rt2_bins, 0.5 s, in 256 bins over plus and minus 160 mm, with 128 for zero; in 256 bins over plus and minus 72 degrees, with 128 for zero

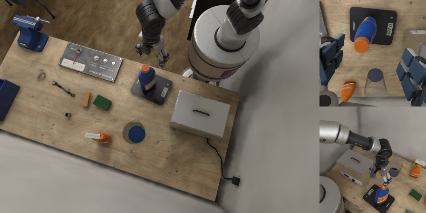R -6 -422 359, -2 -1 -100, 87 50 -2, 96. Camera 350 -570 1108, -19 10 -98, 46 89 0

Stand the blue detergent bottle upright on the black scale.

1 128 128 128 128 128 128 51
